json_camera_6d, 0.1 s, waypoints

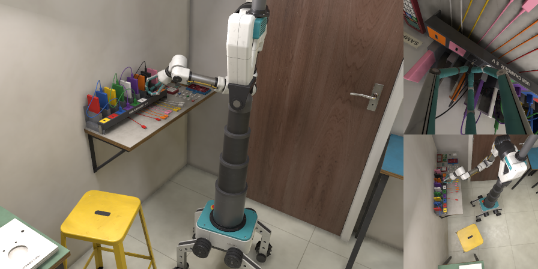R -299 -248 1953, -63 38 67, -50 46 -73, 3, tips 0 -12 199, 5 3 198, -5 3 197. Base. Camera 1737, 4 -85 -52
{"arm": {"position": [-0.299, -0.248, 1.953], "rotation": [0.586, 0.804, 0.101, -0.505, 0.459, -0.731], "gripper": 0.003, "thumb": [0.000, -0.012, 0.199], "index": [0.005, 0.003, 0.198], "middle": [-0.005, 0.003, 0.197]}, "base": [0.000, 0.000, 0.000]}

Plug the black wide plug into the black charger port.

{"arm": {"position": [-0.299, -0.238, 1.957], "rotation": [0.559, 0.821, 0.117, -0.505, 0.449, -0.737], "gripper": 0.017, "thumb": [0.000, 0.014, 0.188], "index": [-0.003, -0.016, 0.191], "middle": [0.005, -0.016, 0.190]}, "base": [0.000, 0.000, 0.000]}
